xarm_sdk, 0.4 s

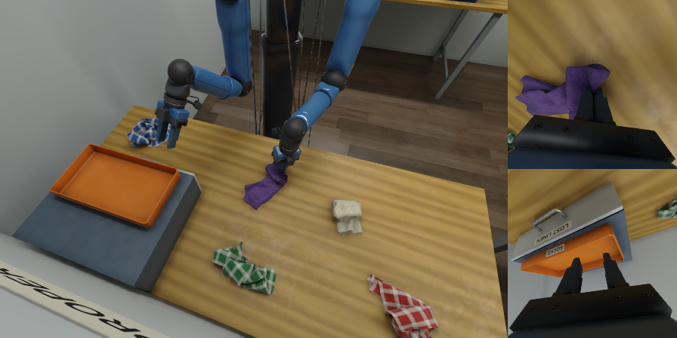R 339 -487 256, 43 -45 -79, 72 69 0, 40. L 380 -99 40, 2 -14 -99, -13 98 -15, 7. Base. Camera 900 -262 885, -54 5 -84, 16 99 -4
right.set_servo_cartesian([339.1, -486.7, 256.3, 179.8, 38.1, 133.6])
right.set_gripper_position(362)
left.set_servo_cartesian([380.5, -99.3, 39.9, -171.7, 0.0, -172.6])
left.set_gripper_position(66)
base.move(0.0, 0.0, 0.0)

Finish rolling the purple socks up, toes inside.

right.set_servo_cartesian([339.0, -486.7, 256.3, 179.8, 38.1, 133.6])
left.set_servo_cartesian([380.9, -102.6, 63.2, -182.0, -0.7, -164.6])
left.set_gripper_position(55)
base.move(0.0, -0.2, 0.0)
